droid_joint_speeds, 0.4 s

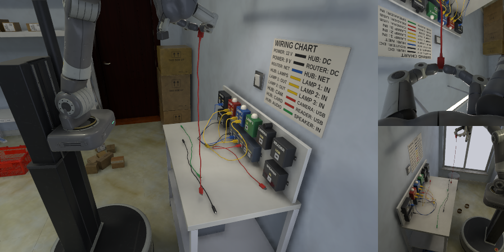R joints 10 17 -48 75 -58 -135 47, 570 -183 650, 54 68 -50, -76 64 4, 9, tips 0 -18 158, 30 126 156, 0 15 160, -30 124 157. Torso joints 780. Camera 507 -860 671, 4 89 -45, 100 -4 -1

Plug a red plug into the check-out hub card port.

[0.00, 0.00, 0.00, 0.00, 0.00, 0.00, 0.00, 1.00, 0.000, 0.000, 0.000, 0.000, 0.000, 0.000, 0.000, 0.000, 0.000, 0.000, 0.000, 0.000, 0.000]
